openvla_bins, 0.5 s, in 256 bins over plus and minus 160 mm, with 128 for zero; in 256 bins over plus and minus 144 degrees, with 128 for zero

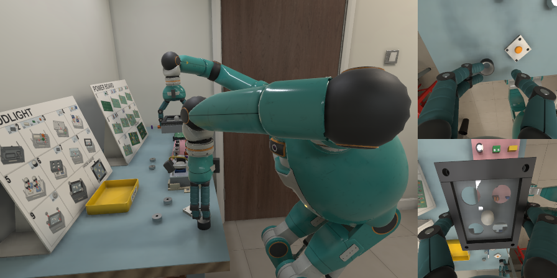R -130 -71 983, 6 96 28, 99 -8 6, 105, tips 0 -62 146, 12 60 147, -12 60 147. L -13 171 572, 4 96 28, 10 -29 95, 50, tips 0 53 146, 12 -14 144, -12 -15 144. Base. Camera 365, -3 -96 -28

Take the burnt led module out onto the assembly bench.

128 128 128 128 128 128 182 128 128 128 128 128 128 128 128 128 121 76 146 130 125 127 104 128 132 128 128 131 128 128 132 128 128 128 128
